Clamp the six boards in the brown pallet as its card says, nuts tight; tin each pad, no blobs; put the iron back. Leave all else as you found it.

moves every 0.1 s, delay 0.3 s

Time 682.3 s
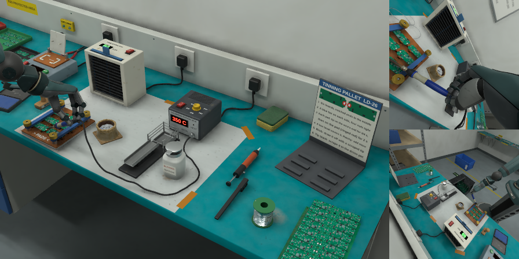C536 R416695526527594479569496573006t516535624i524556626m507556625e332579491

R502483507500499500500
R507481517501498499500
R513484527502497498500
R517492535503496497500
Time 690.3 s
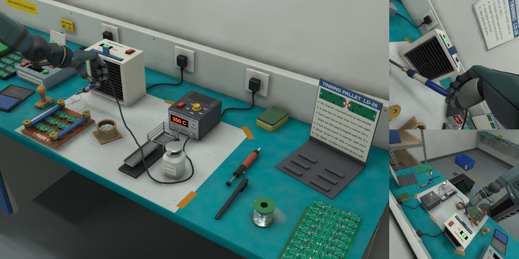C536 R430689566542591497556476579006t516535624i524556626m506556625e339588505

R489498459496504505500
R488500460496504505500
R489504463496504505500
R490507468497504504500
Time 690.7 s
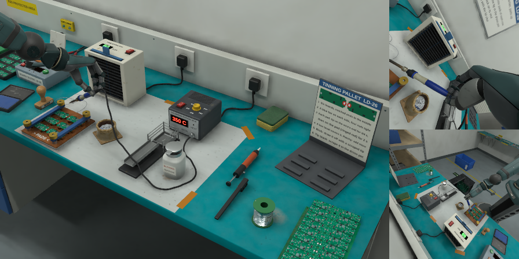C536 R427687548534593488563486576006t516535624i524556626m506556625e335583497

R492512479
R495514488
R498509495500501500500
hold
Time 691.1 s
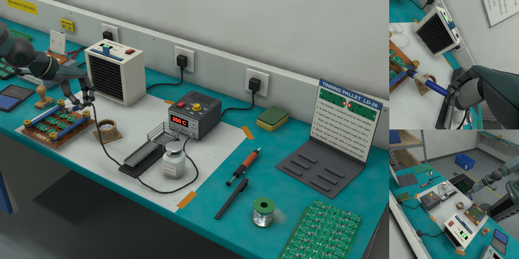C536 R422690535529594483568493573006t516535624i524556626m506556625e333580493

hold
hold
hold
R498501500
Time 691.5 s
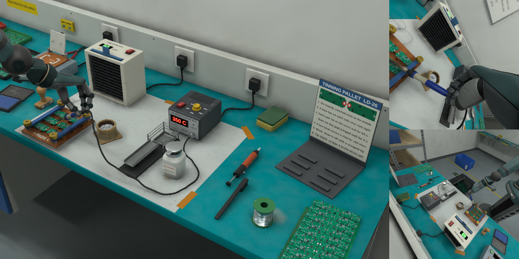C536 R422692533528594483568493573006t516535624i524556626m506556625e334580493

R496503501
R497503501500499500500
hold
hold
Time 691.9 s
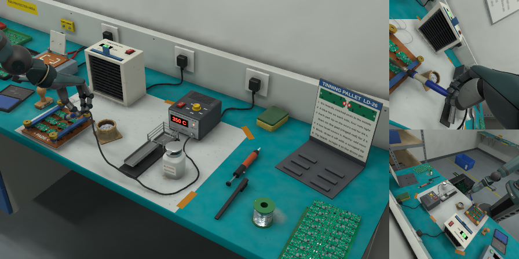C536 R421693534528594483568493573006t516535624i524556626m506556625e334580493

hold
hold
hold
R500501501
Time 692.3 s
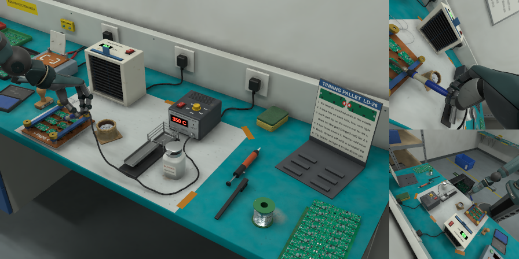C536 R421693534529594483568493573006t516535624i524556626m506556625e334581493

R501503502
R501504501
R501504500t501515495
hold
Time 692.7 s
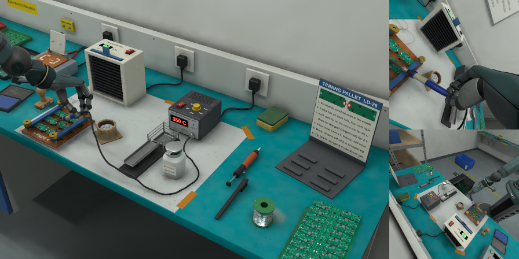C536 R421694534529594483568493573006t516535624i524556626m506556625e334581493

hold
hold
R500498500
R501497500
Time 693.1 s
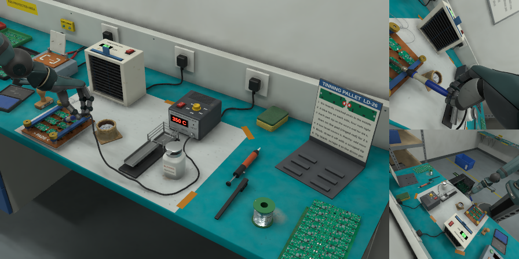C536 R421695534528594483568493573006t515535624i524556626m506556625e335581494

R501497500
hold
hold
hold
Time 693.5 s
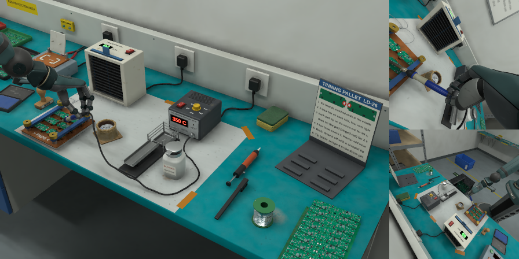C536 R421694534529594483568493573006t515535624i524556626m506556625e335581494

hold
hold
R500500502
R501501503
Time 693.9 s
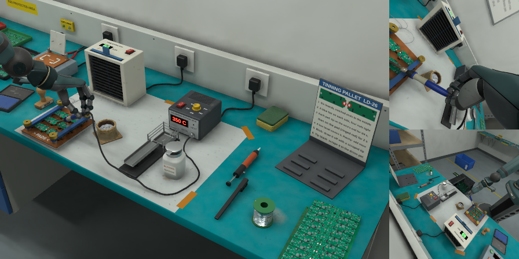C536 R421694534529594483568493573006t515535624i524556626m506556625e335581494

R501502502
R500503500
R500502499
hold
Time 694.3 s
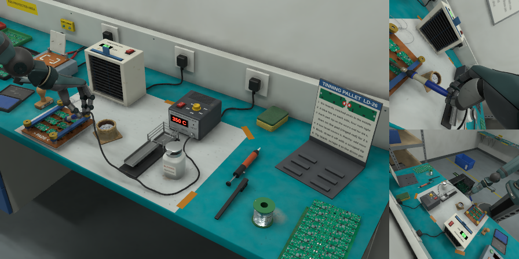C536 R422695535529594483568493573006t515535624i524556626m506556625e335582494

hold
hold
hold
hold
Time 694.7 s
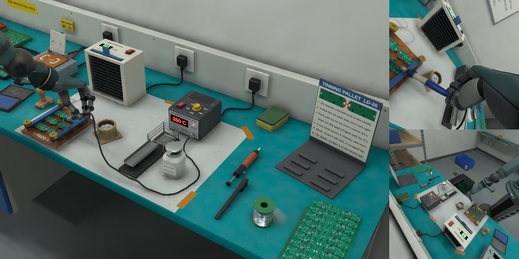C536 R422695534529594483568493573006t515535624i524556626m506556625e336582494

hold
hold
hold
hold
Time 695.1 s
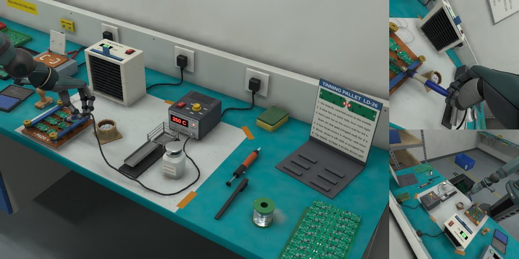C536 R422695534529594483568493573006t515535624i524556626m506556625e336582494

hold
hold
R501491502
R502482507500499500500
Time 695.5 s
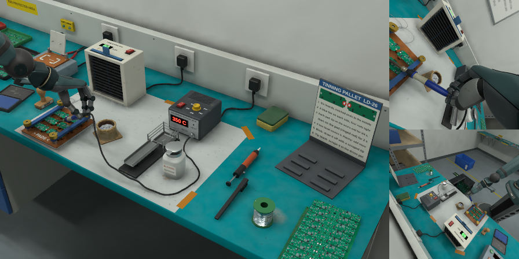C536 R422695534529594483568493573006t515535624i524556626m506556625e336582494

R506481517501498499500
R511484527502497497500t503515495m499495498
R514492535503496496500
R514498539504496496500
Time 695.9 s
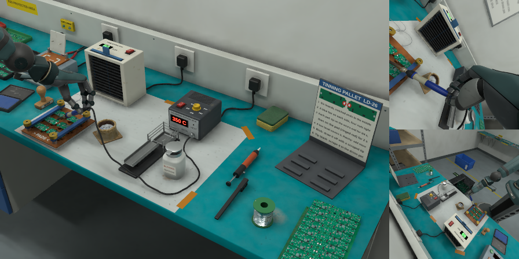C536 R423689538529594484567492574006t515535624i524556626m506556625e334581494

R513501541505496495500
R510503542505496494500
R502507541505495494500
R494511541506495494500
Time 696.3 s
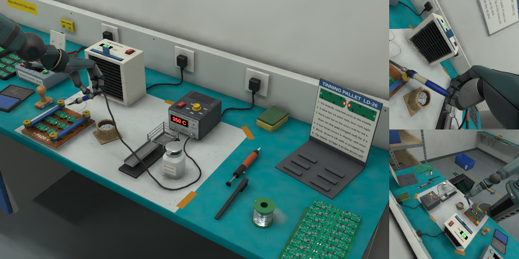C536 R430688554536593491562484577006t515535624i524556626m506556625e338585500

R489513540507495494500
R488514537506495495500
R488515527505496496500
R489514516504497497500
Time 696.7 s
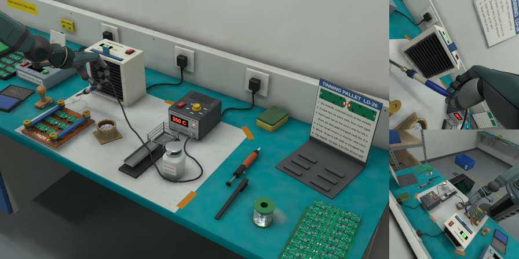C536 R429692572544590501554472580006t515535624i524556626m506556625e341591508

R493509507
R497503502
hold
hold
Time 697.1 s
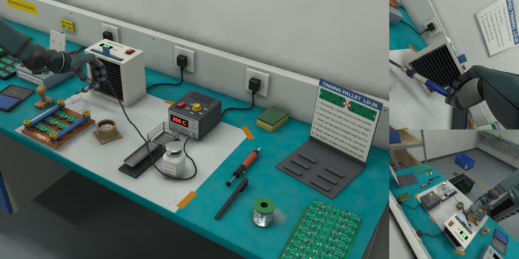C536 R425697580548587508549466580006t515535624i524556626m506556625e342595513

hold
R501501505
R502502509500499500500
R502503511
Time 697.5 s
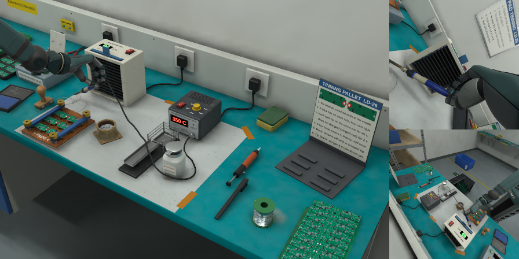C536 R425697581548588508549466580006t515535624i524556626m506556625e342595513

R501503510500499500500
R500502506500499500500
hold
hold
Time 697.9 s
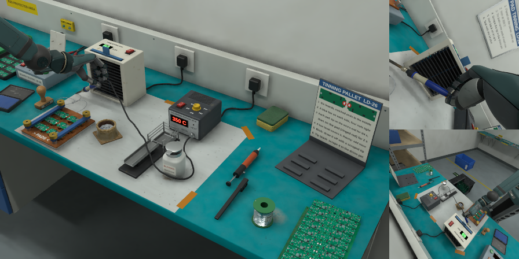C536 R426699585547588509548466581006t515535624i524556626m506556625e343598515

hold
hold
hold
R500501501
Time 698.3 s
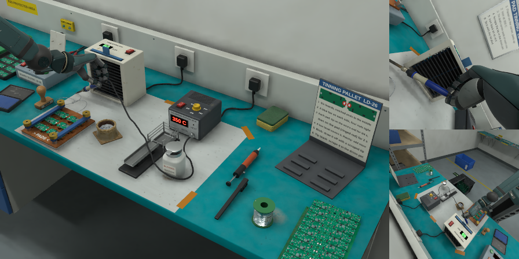C536 R426699585548588509548466581006t515535624i524556626m506556625e343598516

R501502502
R501503501
R500503500
hold
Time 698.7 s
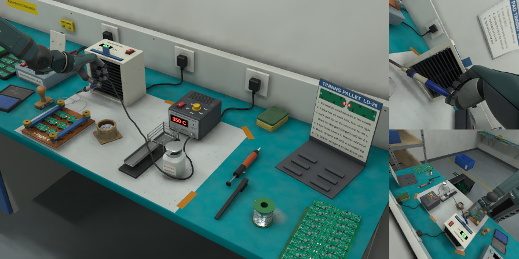C536 R426699586548588509548466581006t515535624i524556626m506556625e343599516

hold
hold
R500493496
R501487491499501500500
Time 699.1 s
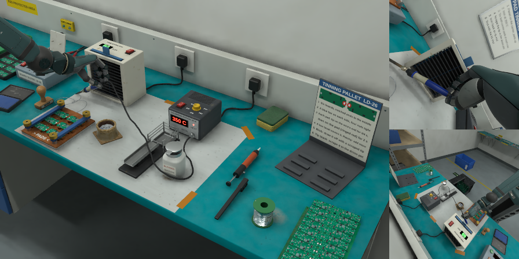C536 R426700586547588509548466581006t515535624i524556626m506556625e343599516

R503483480498502502500t501515495m500495498
R507482470496504503500
R510483464494504504500
R512484463492504505500
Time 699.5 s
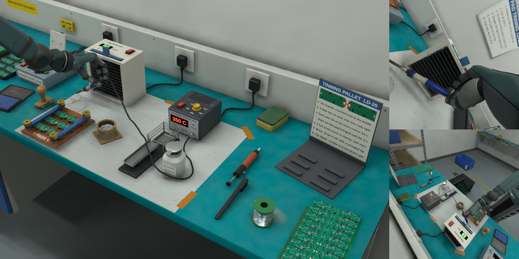C536 R427696581547588507549468581006t515535624i524556626m506556625e342595513

R510486462492504506500
R506488460493504506500
R498492459495504505500
R490496459496504504500
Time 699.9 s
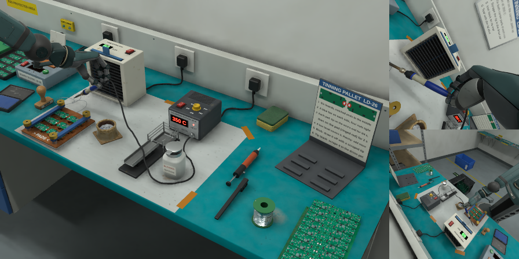C536 R431689565541591495556480580006t515535624i524556626m506557625e340589505

R487498459496504503500
R487499459496504503500
R487499459497504504500
R487500459497505504500
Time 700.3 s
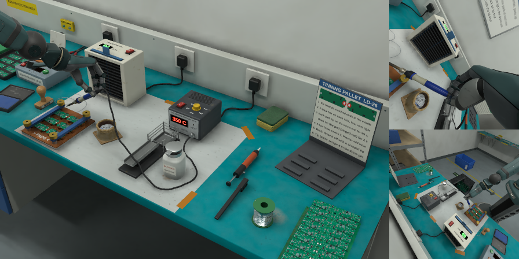C536 R427687547535593486562489578006t515535624i524556626m506557625e335583497

R487503463497504504500
R489506468497504503500
R492511476
R494514486499502501500t503515495i498489496
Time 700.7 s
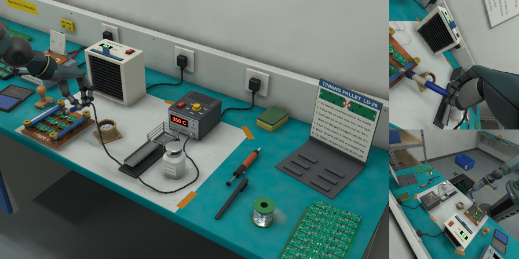C536 R421687530529594480567495574006t515535624i524556626m506557625e330578491

R497510493
hold
hold
hold
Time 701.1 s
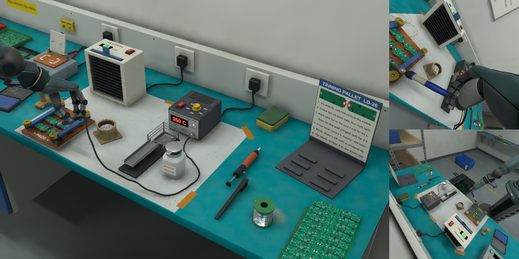C536 R418692523526594478570497572006t515535624i524556626m506557625e331578489

hold
R503502507500499500500
R505503513500498500500
R504502510
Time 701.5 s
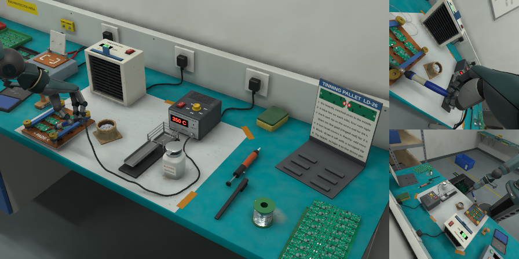C536 R418692523526594478570498572006t515535624i525556626m506557625e331578489

hold
hold
hold
hold
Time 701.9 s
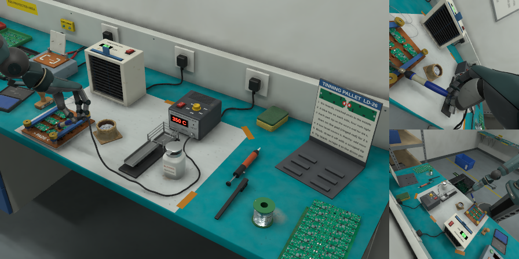C536 R420693527527594478568498573006t515535624i525556626m506557625e333579491

hold
hold
R500502502
R500504502
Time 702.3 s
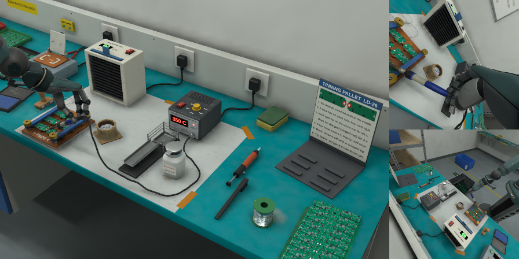C536 R420693527527594478568498573006t515535624i525556626m506557625e333579491

R501504501
R501503499
hold
Rt504515495i497489495m500494497
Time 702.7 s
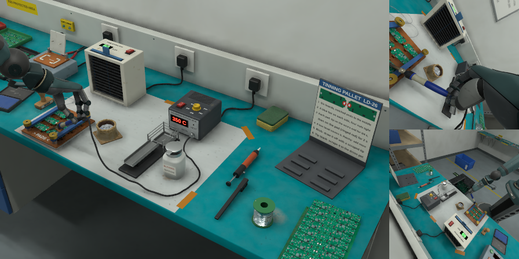C536 R420694527527594478568498573006t515535624i525556626m506557625e334580491

R500500500
hold
hold
hold
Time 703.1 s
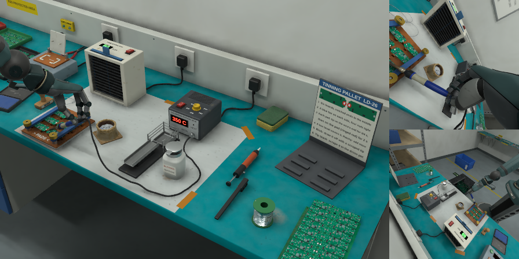C536 R420695527527594478568498573006t516535624i524556626m506556625e334580491

hold
hold
hold
hold
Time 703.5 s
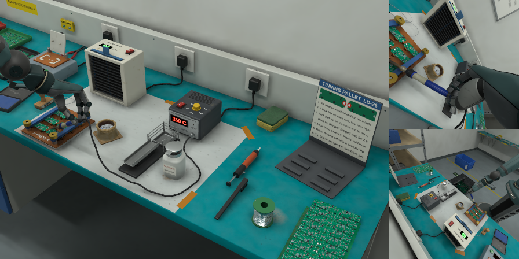C536 R420695527527594478568498573006t516535624i524556625m506556625e334580491

hold
hold
hold
R500498501
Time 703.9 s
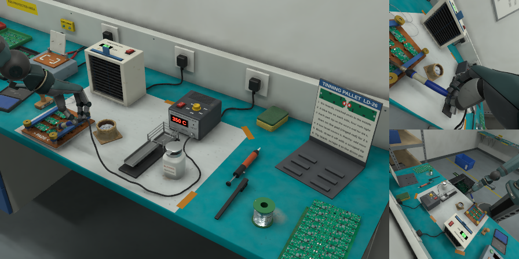C536 R420695527527594478568498573006t516535624i524556625m506556625e334580491

R500496501
hold
R500499500
hold
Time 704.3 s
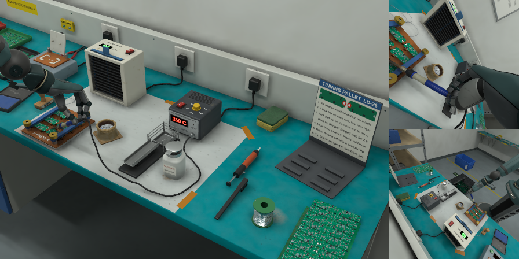C536 R420694527527594478568498573006t516535624i524556625m506556625e334580491

hold
hold
hold
hold
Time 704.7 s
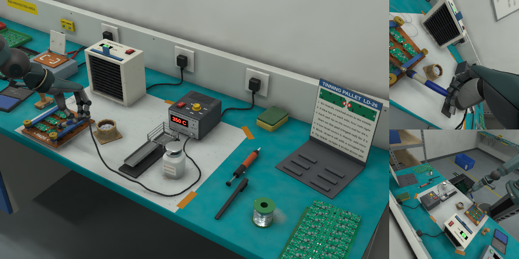C536 R420694527527594478568498573006t516535624i524556625m506556625e333580491

R497498497
R494497494
R495497495
hold
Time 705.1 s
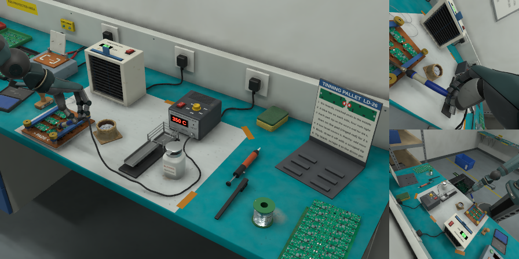C536 R420694526527594478568498573006t516535624i524556625m506556625e333579491

hold
hold
hold
hold
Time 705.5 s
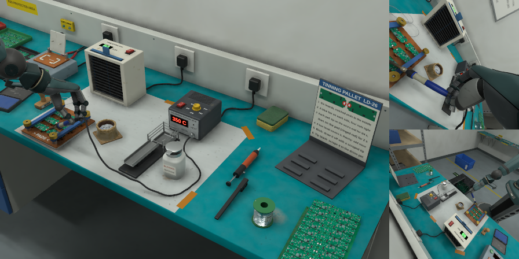C536 R419693525527594478568498573006t516535624i524556625m506556625e332579490

hold
R500502501
R501503502
R501504501
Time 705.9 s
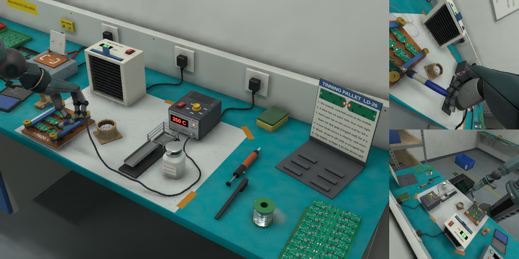C536 R419693525527594478568498573006t516535624i524556625m506556625e332579490

R501504499
hold
hold
hold
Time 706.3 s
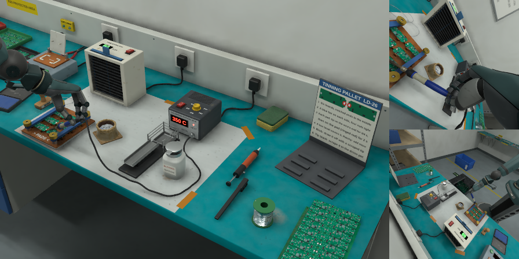C536 R419695525527594478568498573006t516535624i524556625m506556625e333580491

hold
hold
hold
hold
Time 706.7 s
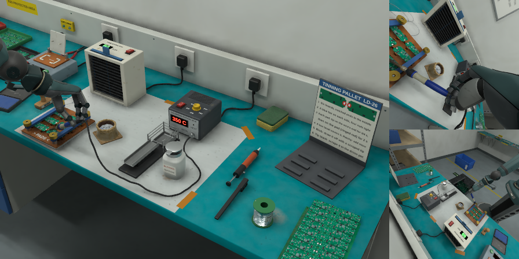C536 R419695525527594478568498573006t516535624i524556625m506556625e333580491

hold
hold
hold
Rt502515495
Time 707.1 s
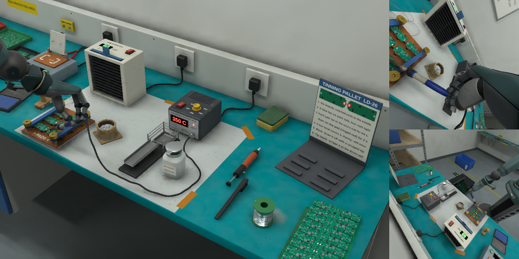C536 R419695525527594478568498573006t516535624i524556625m506556625e333580491

R500499499
R500494496500501500500
R499488492501502500500
R500487488500503500500
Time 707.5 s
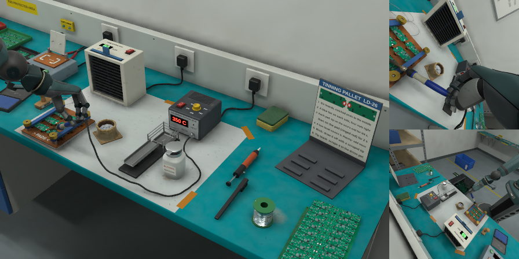C536 R419695525527594478568498573006t516535624i524556625m506556625e333580490

R501489486500503500500
R501494490
hold
hold
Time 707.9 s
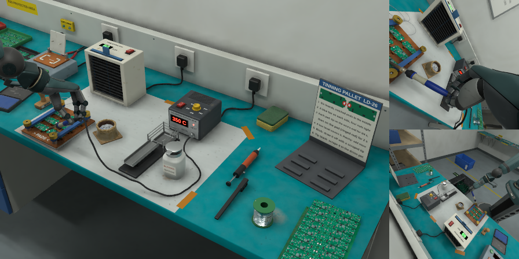C536 R419690521526594477571497570006t515535624i524556625m506556625e330577488

hold
hold
hold
R504488501
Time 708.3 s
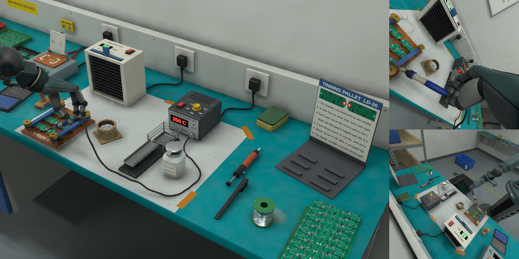C536 R419689520526594477572497570006t515535624i524556625m506556625e329577487

R510477501
R518473504500499497500
R526474507499497494500
R533479510498496492500
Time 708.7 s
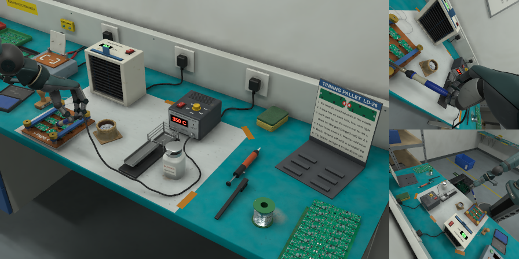C536 R421685520526594477572497570006t515535624i524556625m506556625e328576486

R537484512498495489500
R538488514497494488500
R538489514497494488500
R537490514497495487500
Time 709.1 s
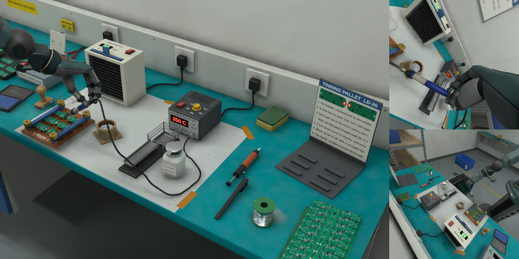C536 R435675524538589477567491574006t515535624i524556625m506556625e331578488

R536495513497495488500
R528504509498497492500
R518512505
R509509502
